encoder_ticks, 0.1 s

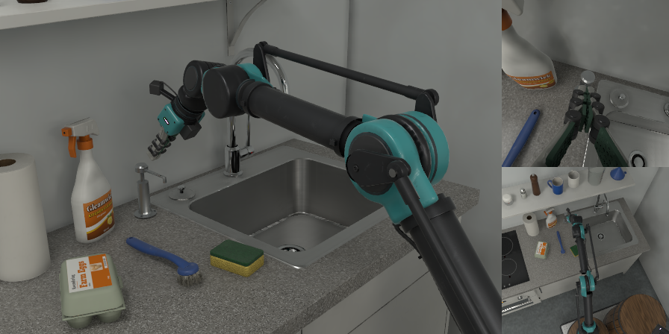R joints 102 44 88 14 49 159, 60 -1000 1084, 5 -67 -74, -100 -7 0, 0. Camera 850 62 1561, -67 -65 -37, -69 72 -2
3205,2544,3051,2205,2610,3862,0

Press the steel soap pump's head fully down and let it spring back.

3202,2584,3033,2203,2605,3865,0
